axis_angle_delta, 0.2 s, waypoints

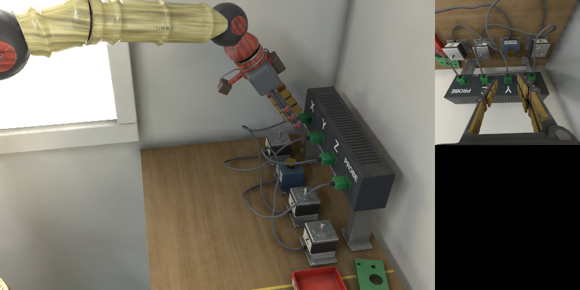R 765 370 212, 56 8 -82, -16 99 -1, 50. Camera 580 -515 812, 1 79 -61, 100 -1 1

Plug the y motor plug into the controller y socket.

position: -4.4 -0.7 3.5; rotation: -0.20 0.40 -0.90 0.6; gripper: 7.9
